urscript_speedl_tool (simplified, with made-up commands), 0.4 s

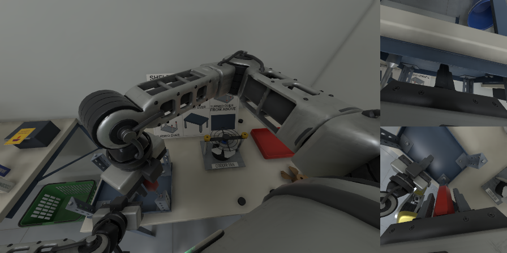R -99 320 122, 0 100 0, 48 0 88, 46. L -195 480 134, -5 70 72, -100 0 -7, 0. Base. Head -26 46. Camera 499, 0 72 70, 100 0 0

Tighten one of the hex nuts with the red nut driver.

right: speedl(in_tool([0.000, 0.001, 0.000, 0.00, 0.00, -1.97]), a=5)
right: rq_move(148)
left: speedl(in_tool([0.000, 0.000, 0.000, 0.00, 0.00, 0.00]), a=5)
left: rq_move(255)
set_base([0.000, 0.000, 0.000])
set_head([0.00, 0.00])
